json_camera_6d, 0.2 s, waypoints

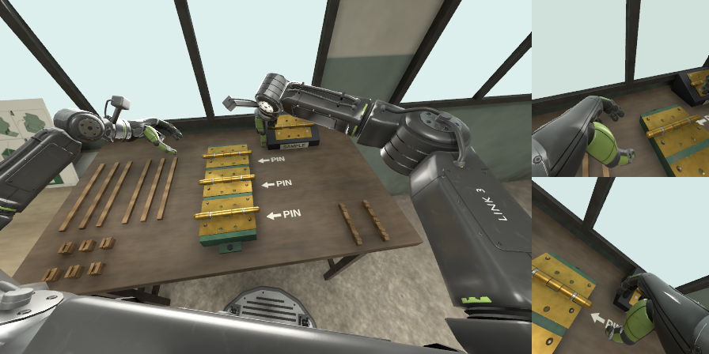R -14 -140 614, -1 64 77, -13 -76 64, 60, tips 15 9 124, 24 84 125, 6 84 125, -10 40 66, -21 40 59. L -300 -111 584, 56 46 69, 13 77 -63, 60, tips 15 -9 124, 24 -84 126, 6 -84 125, -10 -40 66, -22 -39 59. Base. Head 7 50. Camera 1319, 0 -64 -77
{"right": {"position": [-0.014, -0.140, 0.614], "rotation": [-0.992, 0.094, -0.086, -0.127, -0.760, 0.637], "gripper": 0.060, "thumb": [0.015, 0.009, 0.124], "index": [0.024, 0.084, 0.125], "middle": [0.006, 0.084, 0.125], "ring": [-0.010, 0.040, 0.066], "little": [-0.021, 0.040, 0.059]}, "left": {"position": [-0.300, -0.111, 0.584], "rotation": [0.817, -0.443, -0.369, 0.135, 0.769, -0.625], "gripper": 0.060, "thumb": [0.015, -0.009, 0.124], "index": [0.024, -0.084, 0.126], "middle": [0.006, -0.084, 0.125], "ring": [-0.010, -0.040, 0.066], "little": [-0.022, -0.039, 0.059]}, "base": [0.000, 0.000, 0.000], "head": [0.118, 0.871]}

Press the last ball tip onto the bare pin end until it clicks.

{"done": true}
